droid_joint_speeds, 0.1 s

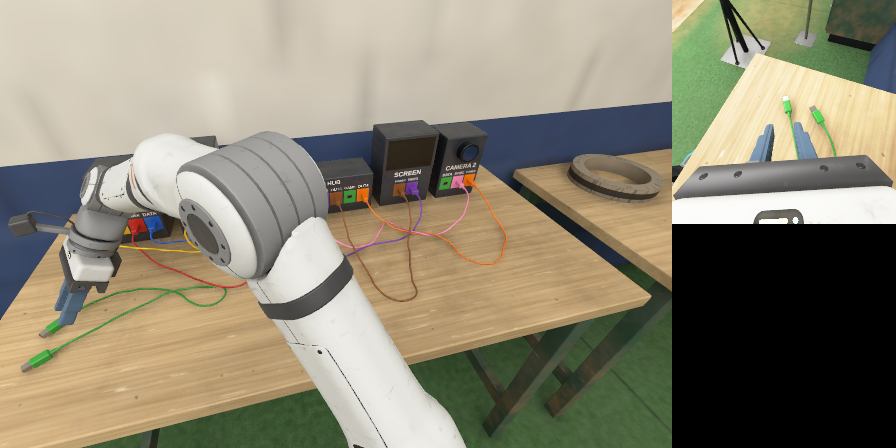R joints -42 30 85 43 64 -97, 427 509 88, -31 54 -78, 87 49 0, 28. Torso joints 335. Base. Head -12 38. Camera 8 133 530, 77 -16 -61, -20 -98 0

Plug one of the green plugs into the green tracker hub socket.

[-0.24, 0.35, -0.40, -0.01, 0.08, 0.03, 0.75, 0.000, 0.000, 0.000, 0.00, 0.00, 0.00]
